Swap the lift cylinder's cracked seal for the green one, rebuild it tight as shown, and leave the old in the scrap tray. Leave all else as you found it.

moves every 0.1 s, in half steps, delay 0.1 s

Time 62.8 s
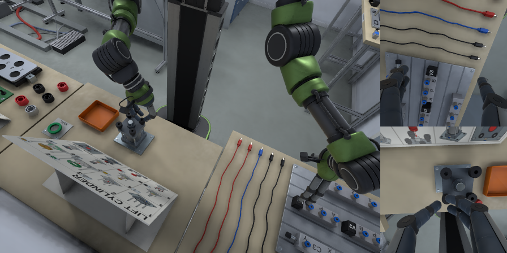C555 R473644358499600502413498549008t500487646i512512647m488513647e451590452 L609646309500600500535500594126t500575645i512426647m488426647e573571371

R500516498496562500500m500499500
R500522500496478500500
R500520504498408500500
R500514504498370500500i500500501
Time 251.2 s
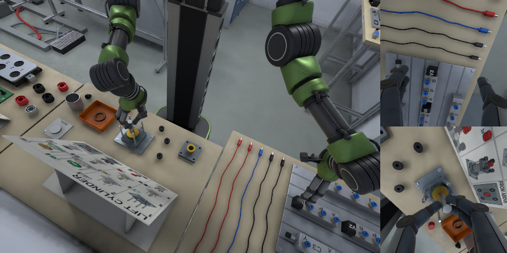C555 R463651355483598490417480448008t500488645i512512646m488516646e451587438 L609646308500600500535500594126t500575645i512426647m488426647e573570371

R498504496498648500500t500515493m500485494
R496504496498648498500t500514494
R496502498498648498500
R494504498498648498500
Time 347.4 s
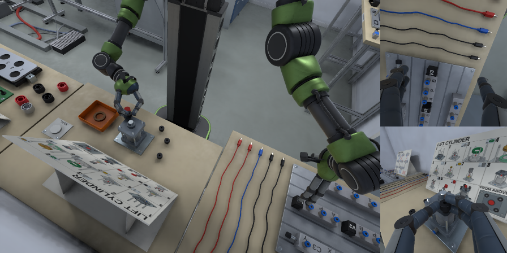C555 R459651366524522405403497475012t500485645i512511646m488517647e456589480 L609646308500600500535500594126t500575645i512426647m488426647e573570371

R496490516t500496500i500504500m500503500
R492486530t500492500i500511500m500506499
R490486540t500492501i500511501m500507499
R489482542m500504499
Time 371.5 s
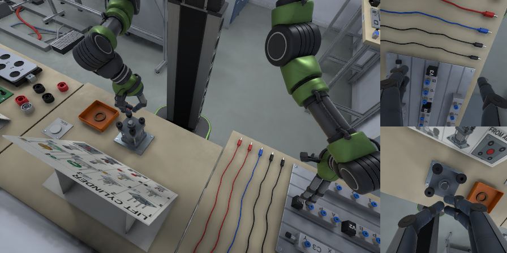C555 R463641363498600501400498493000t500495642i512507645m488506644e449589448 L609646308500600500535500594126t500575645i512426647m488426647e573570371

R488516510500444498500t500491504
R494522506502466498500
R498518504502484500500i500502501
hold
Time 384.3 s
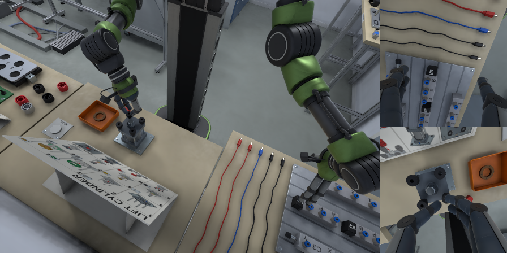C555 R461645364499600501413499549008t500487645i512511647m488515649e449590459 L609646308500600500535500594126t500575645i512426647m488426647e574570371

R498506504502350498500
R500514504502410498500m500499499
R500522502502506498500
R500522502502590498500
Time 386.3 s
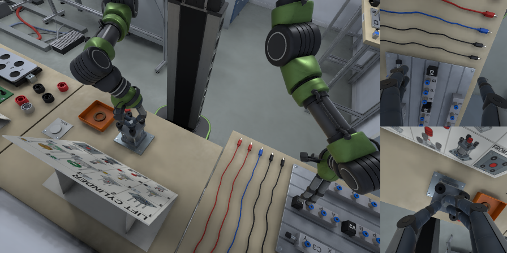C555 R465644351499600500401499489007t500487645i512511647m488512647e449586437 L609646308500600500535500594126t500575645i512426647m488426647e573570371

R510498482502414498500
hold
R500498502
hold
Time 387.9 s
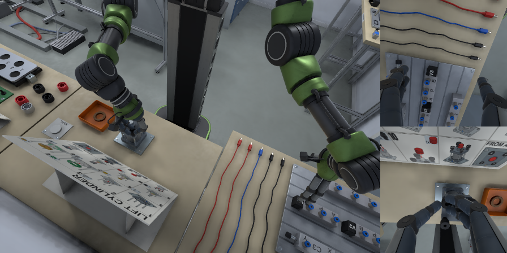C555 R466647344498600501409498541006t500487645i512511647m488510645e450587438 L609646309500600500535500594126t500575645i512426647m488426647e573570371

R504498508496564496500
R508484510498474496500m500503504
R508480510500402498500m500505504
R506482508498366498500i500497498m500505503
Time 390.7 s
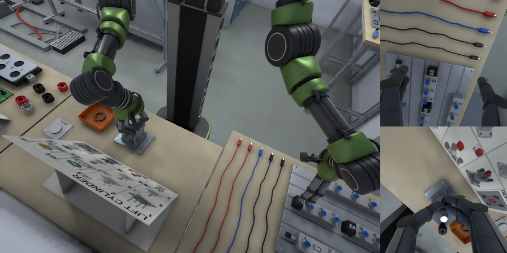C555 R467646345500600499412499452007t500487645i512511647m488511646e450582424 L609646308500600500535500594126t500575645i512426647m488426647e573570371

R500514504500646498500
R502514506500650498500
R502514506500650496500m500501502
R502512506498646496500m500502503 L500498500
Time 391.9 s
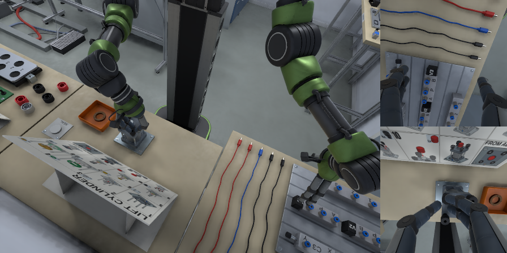C555 R467644346498600500402498519008t500487645i512511647m488513648e450586436 L609646308500600500535500594126t500575645i512426647m488426647e574570371

R498508504502370496500m500499499
R500518504502456496500
R502522502502552498500
R500518502502618500500
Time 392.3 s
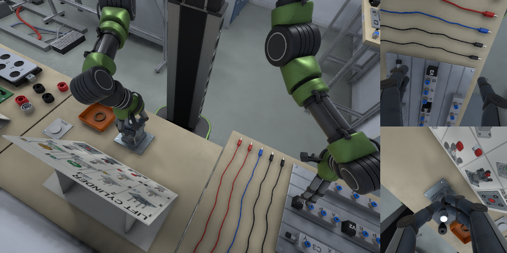C555 R467646346500600499413499450007t500487645i512511647m488512646e450582424 L609646308500600500535500594126t500575645i512426647m488426647e573570371

R500514504500644500500
R500514506500650498500m500500502
R502512506500650496500
R502512504498646496500m500502503
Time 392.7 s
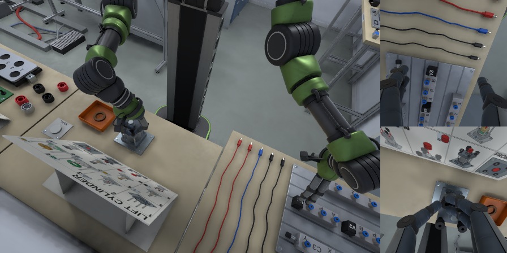C555 R466647345498600500402498522006t500487645i512511647m488510644e450586435 L609645309500600500535500594126t500575645i512426647m488426647e573570371

R502508504498632498500m500503504
R504496508498556498500
R508482508498466498500m500504504
R508480510498396498500i500498499m500506504
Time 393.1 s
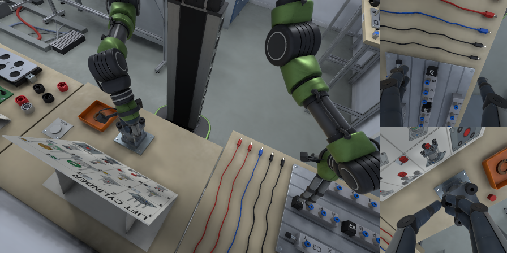C555 R466647344499600501441498581006t500487645i512513648m488508645e451588444 L609645308500600500535500594126t500575645i512426647m488426647e573570371

R506482506498364498500i500496498
R502490504498354496500i500498499m500500499
R500494504500350496500
R498500504502350498500m500498498
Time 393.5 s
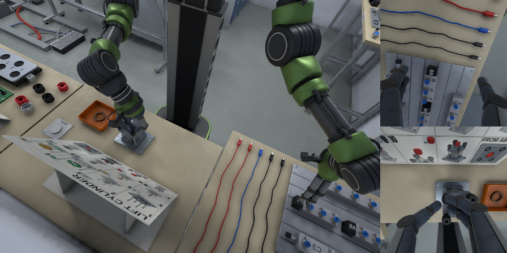C555 R467645346498600500403498525008t500487645i512511646m488513648e450587437 L609646308500600500535500594126t500575645i512426647m488426647e574570371

R498506504502352498500
R500506504502388498500
hold
hold
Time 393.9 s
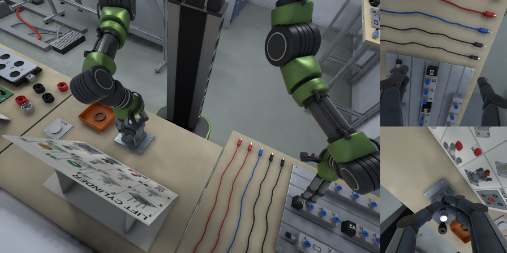C555 R467646346499600499416499445007t500487645i512511646m488511647e451581423 L609646308500600500535500594126t500575645i512426647m488426647e573570371

R498498504502494500500
R498498504
hold
hold
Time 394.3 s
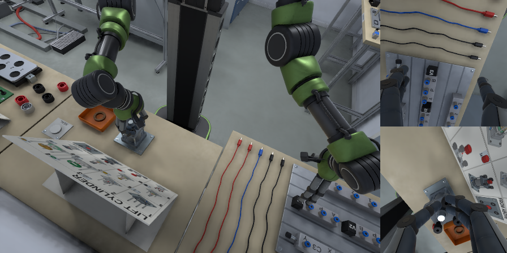C555 R467646346500600500423500437007t500487645i512511646m488511647e451580421 L609645309500600500535500594126t500575645i512426647m488426647e573571371

R500510502500550500500
R500520500498600500500
R500518502498636500500
R500514504500646498500m500501501
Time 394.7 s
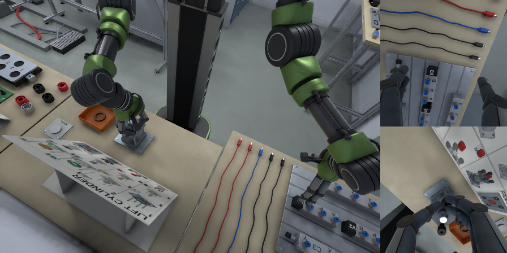C555 R467647345499600500410499457006t500487645i512511646m488511646e450582424 L609646308500600500535500594126t500575645i512426647m488426647e573570371

R500514506500650498500m500501502
R500512506500650498500
R502512506498646498500m500502503
R504510506496636498500m500503503
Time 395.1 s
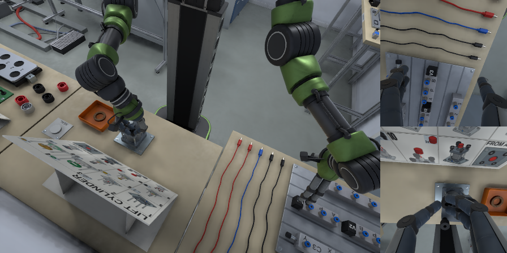C555 R466647345498600501409498541006t500487645i512511646m488509644e450587438 L609645309500600500535500594126t500575645i512426647m488426647e573570371

R504498508496564496500m500504504
R508484510498474496500
R508480510500400498500m500506504
R506482508500366500500m500506503
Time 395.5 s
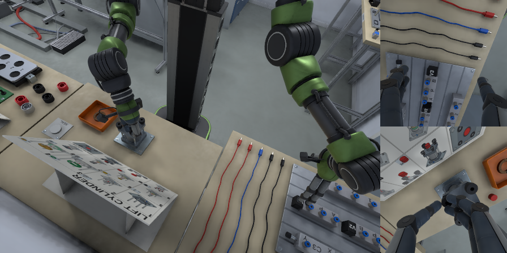C555 R466646345499600501436499577007t500487645i512514648m488509646e451589445 L609645308500600500535500594126t500575645i512426647m488426647e573570371

R504488504498352498500m500501499
R500494504500348498500m500498498
R498500504500348496500
R498506504502352498500
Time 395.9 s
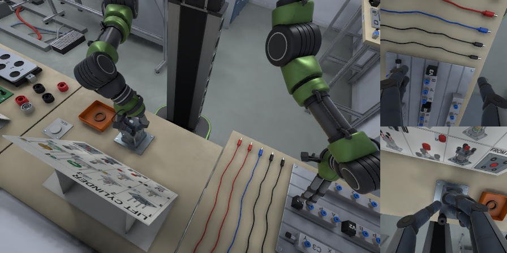C555 R467644346498600500400498506007t500487645i512512647m488513647e450585434 L609646308500600500535500594126t500575645i512426647m488426647e574570371

R500514504502420498500
R502520502502514498500
R502520502502596498500
R502516504500634498500
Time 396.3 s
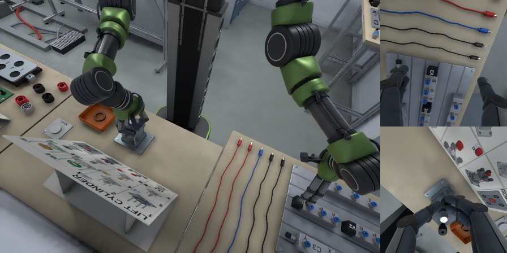C555 R467646345499600499411499455007t500487645i512511647m488511646e450582425 L609646308500600500535500594126t500575645i512426647m488426647e573570371

R502514506500648498500
R500514506500650498500
R500512504498648498500
R502512504498644498500m500502503
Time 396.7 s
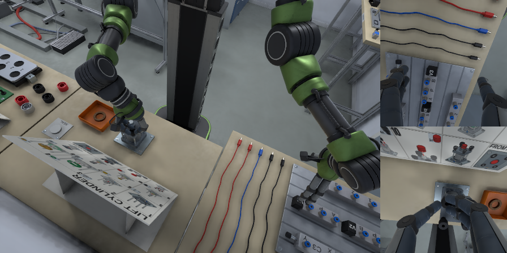C555 R466647345498600501406498535006t500487645i512512647m488510645e450586437 L609645309500600500535500594126t500575645i512426647m488426647e573570371

R504502506496590496500
R506488508498500496500m500503504
R508480508498418498500m500504504
R506480506500372500500i500496499m500505503
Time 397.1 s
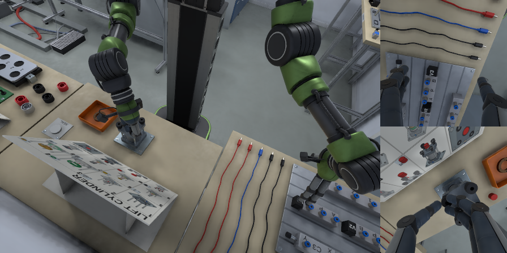C555 R466647345499600501439499579007t500487645i512514648m488508646e451589445 L609645308500600500535500594126t500575645i512426647m488426647e573570371

R504486504498356498500m500502500
R500492504500350498500i500499500m500500499
R500498504500348496500m500499498
R498504504502348498500m500499499
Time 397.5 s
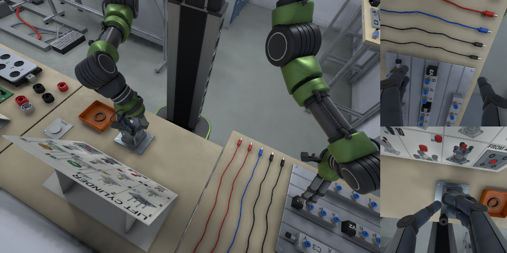C555 R467645346498600500401498512007t500487645i512511647m488513648e450586435 L609646308500600500535500594126t500575645i512426647m488426647e574570371

R500512506502394496500
R500520504502486498500
R500522502502576498500
R500516502500628500500
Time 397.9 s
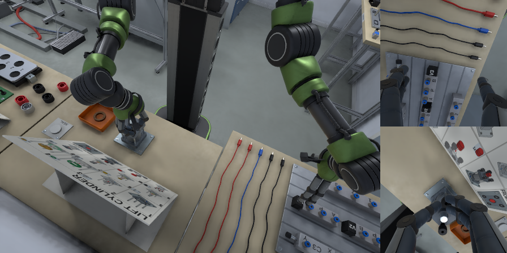C555 R467647346500600499412499452007t500487645i512511647m488511646e450582424 L609646308500600500535500594126t500575645i512426647m488426647e573570371

R502514504500646498500
R502514506500650498500
R502512504500650496500m500501502
R502512506498646498500m500502503
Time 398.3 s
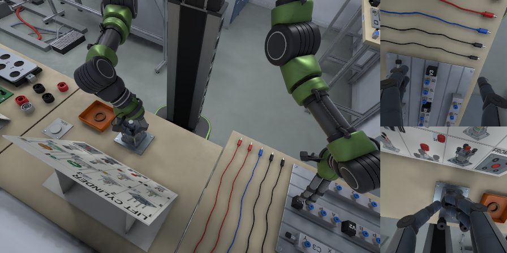C555 R466647345498600500404498528006t500487645i512511647m488510645e450586436 L609645309500600500535500594126t500575645i512426647m488426647e573570371

R504506506498614496500m500503504
R506492508498528498500
R508480510498442498500m500505504
R508480510500382498500i500497498
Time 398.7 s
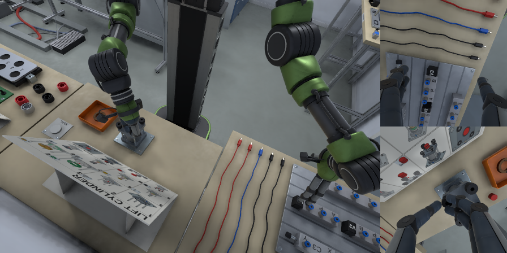C555 R466647345499600501441499580006t500487645i512514648m488508645e451589445 L609645308500600500535500594126t500575645i512426647m488426647e573570371

R506484504498358498500i500496498
R502492504500350498500m500500499
R498496504500350496500m500499498
R498502504502350496500m500498498
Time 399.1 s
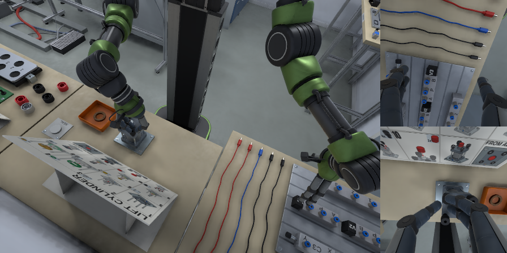C555 R467645346498600500402498519008t500487645i512511646m488513648e450586436 L609646308500600500535500594126t500575645i512426647m488426647e574570371

R498508504502372496500m500499499
R500518504502456498500
R500522502502550500500
R500518502500618500500
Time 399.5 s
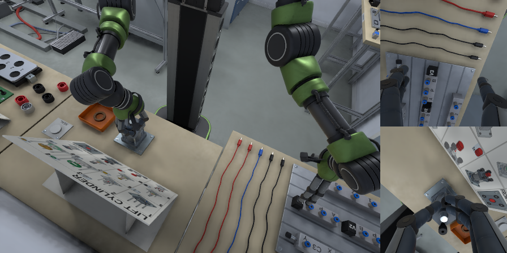C555 R467646346500600499413500450007t500487645i512511646m488511647e450581424 L609646308500600500535500594126t500575645i512426647m488426647e573570371

R500514504500644498500
R500512506500650498500m500501502
R500512504500650498500
R502512504498646498500m500502503
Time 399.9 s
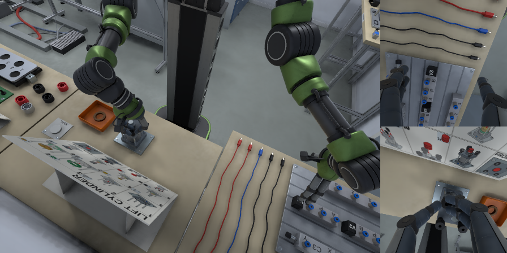C555 R467647345498600500402498522006t500487645i512511646m488510644e450586435 L609645309500600500535500594126t500575645i512426647m488426647e573570371

R504508506496632496500m500503504
R506496508496556496500
R508482510498466496500i500499500m500504504
R508480510500396498500m500506504
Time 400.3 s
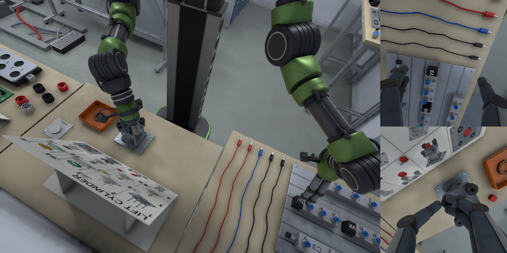C555 R466647344499600501441499581006t500487645i512514647m488508645e451589445 L609645308500600500535500594126t500575645i512426647m488426647e573570371

R506482506500364498500i500496499m500506503
R502490502498354498500m500500499
R500494502500350498500m500498498
R498500504500350498500
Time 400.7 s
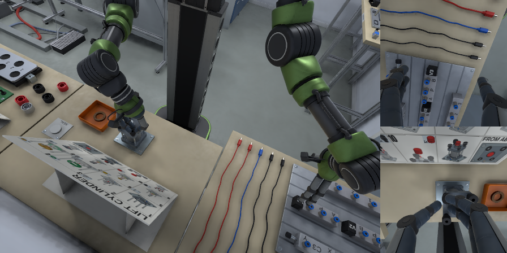C555 R467645346498600500403498525008t500487645i512511647m488514649e450587437 L609646308500600500535500594126t500575645i512426647m488426647e574570371

R498506506502352498500
R498506506502390498500
R500502504504438498500
R500498504
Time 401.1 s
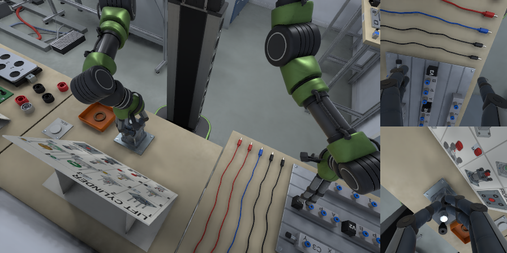C555 R467646346499600499416499445007t500487645i512511647m488511647e451581423 L609646308500600500535500594126t500575645i512426647m488426647e573570371

hold
R498498504500498500500
hold
hold
